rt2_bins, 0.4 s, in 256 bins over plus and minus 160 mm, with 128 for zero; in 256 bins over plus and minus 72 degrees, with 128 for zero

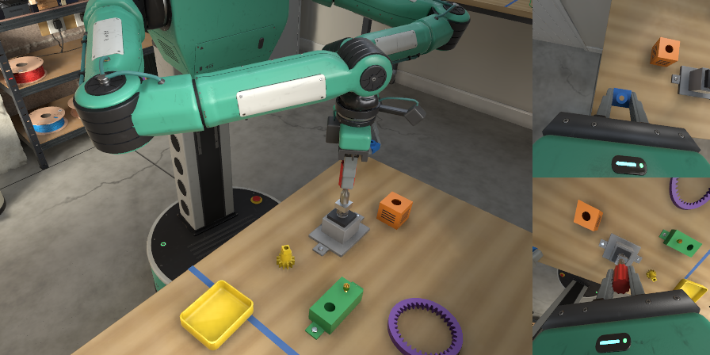R 614 -74 147, 1 0 -100, 71 -70 0, 25. L 506 117 77, 49 9 -86, 18 -98 0, 29. Base. Camera 1026 -559 630, -63 47 -62, 59 81 0

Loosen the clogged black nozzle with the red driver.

0 128 128 128 128 127 211 255 128 128 128 128 128 128 210 128 128 128
